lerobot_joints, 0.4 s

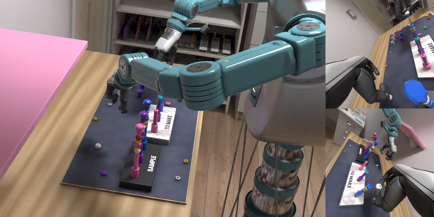R joints 62 52 -71 120 65 -54 7, 427 -124 174, 2 3 -100, 53 85 4, 4, tips 18 32 106, 19 59 108, 6 44 65. L joints 81 40 -95 92 77 -37 2, 532 114 142, 2 -3 -100, -61 79 -4, 17, tips 17 -24 107, 17 -69 107, 6 -43 74. Torso joints 348. Base. Camera 305 1497 939, 6 -87 -49, -99 -12 10
{"right_j1.pos": 61.9, "right_j2.pos": 52.5, "right_j3.pos": -70.7, "right_j4.pos": 119.7, "right_j5.pos": 64.5, "right_j6.pos": -53.6, "right_j7.pos": 6.6, "right_grip.pos": 5, "right_thumb_x.pos": 17.7, "right_thumb_y.pos": 31.9, "right_thumb_z.pos": 106.1, "right_index_x.pos": 18.7, "right_index_y.pos": 58.6, "right_index_z.pos": 108.4, "right_middle_x.pos": 6.3, "right_middle_y.pos": 43.9, "right_middle_z.pos": 65.3, "left_j1.pos": 81.4, "left_j2.pos": 40.2, "left_j3.pos": -95.1, "left_j4.pos": 92.3, "left_j5.pos": 77.1, "left_j6.pos": -37.3, "left_j7.pos": 2.0, "left_grip.pos": 18, "left_thumb_x.pos": 17.4, "left_thumb_y.pos": -24.3, "left_thumb_z.pos": 106.7, "left_index_x.pos": 17.0, "left_index_y.pos": -69.0, "left_index_z.pos": 107.4, "left_middle_x.pos": 6.3, "left_middle_y.pos": -43.4, "left_middle_z.pos": 74.2, "t1.pos": 347.8, "forward.pos": 0.0, "left.pos": 0.0, "turn_left.pos": 0.0}

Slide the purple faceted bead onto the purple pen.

{"right_j1.pos": 61.0, "right_j2.pos": 49.6, "right_j3.pos": -70.1, "right_j4.pos": 123.6, "right_j5.pos": 54.1, "right_j6.pos": -58.9, "right_j7.pos": 22.3, "right_grip.pos": 1, "right_thumb_x.pos": 17.6, "right_thumb_y.pos": 32.8, "right_thumb_z.pos": 104.8, "right_index_x.pos": 18.6, "right_index_y.pos": 54.9, "right_index_z.pos": 106.3, "right_middle_x.pos": 6.3, "right_middle_y.pos": 43.9, "right_middle_z.pos": 65.2, "left_j1.pos": 75.7, "left_j2.pos": 48.9, "left_j3.pos": -90.8, "left_j4.pos": 85.4, "left_j5.pos": 94.1, "left_j6.pos": -36.5, "left_j7.pos": -25.1, "left_grip.pos": 17, "left_thumb_x.pos": 17.4, "left_thumb_y.pos": -24.4, "left_thumb_z.pos": 106.7, "left_index_x.pos": 17.6, "left_index_y.pos": -69.4, "left_index_z.pos": 107.3, "left_middle_x.pos": 6.3, "left_middle_y.pos": -43.3, "left_middle_z.pos": 73.7, "t1.pos": 347.7, "forward.pos": -0.1, "left.pos": 0.1, "turn_left.pos": 0.0}
